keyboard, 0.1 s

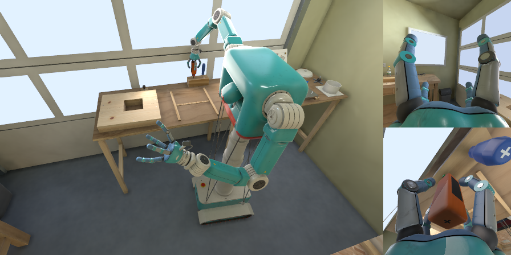R 41 732 1491, -4 100 2, 21 3 -98, 61, tips 0 -38 123, 38 0 123, 0 37 123, -37 0 123. L -135 491 423, -85 -51 10, 46 -65 61, 126, tips 0 73 123, 73 0 123, 0 -73 123, -73 0 123. Base. Camera 910, 2 70 71, 100 -3 0

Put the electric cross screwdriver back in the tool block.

R> a1 r17 s1
